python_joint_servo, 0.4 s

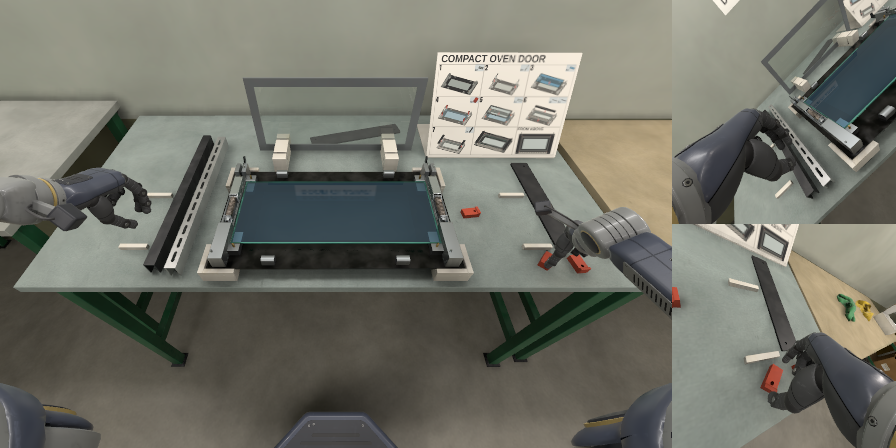R joints 81 70 -100 82 39 -56 61, 494 -517 858, 0 0 -100, 73 -68 0, 33, tips 15 13 125, 15 80 126, 7 43 74, -10 40 66, -21 39 60. L joints 94 79 -83 106 85 -53 -4, 469 371 1030, 17 -5 -98, -95 25 -18, 17, tips 15 -31 125, 23 -63 125, 6 -63 126, -10 -40 66, -21 -40 59. Torso joints 599. Base. Head 0 51. Camera 108 0 1454, 62 0 -78, 0 -100 0
right.servo_j([1.408, 1.224, -1.738, 1.425, 0.677, -0.975, 1.062])
right.gripper.move(0.033)
right.move_thumb(0.015, 0.013, 0.125)
right.move_index(0.015, 0.080, 0.126)
right.move_middle(0.007, 0.043, 0.074)
right.move_ring(-0.010, 0.040, 0.066)
right.move_little(-0.021, 0.039, 0.060)
left.servo_j([1.632, 1.378, -1.444, 1.856, 1.479, -0.919, -0.075])
left.gripper.move(0.017)
left.move_thumb(0.015, -0.031, 0.125)
left.move_index(0.023, -0.063, 0.125)
left.move_middle(0.006, -0.063, 0.126)
left.move_ring(-0.010, -0.040, 0.066)
left.move_little(-0.021, -0.040, 0.059)
torso.move(0.599)
base.move(0.000, 0.000, 0.000)
head.move(-0.001, 0.895)

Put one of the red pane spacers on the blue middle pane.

right.servo_j([1.408, 1.217, -1.742, 1.424, 0.664, -0.971, 1.068])
right.move_middle(0.007, 0.043, 0.075)
left.move_thumb(0.015, -0.030, 0.125)
left.move_ring(-0.010, -0.040, 0.065)
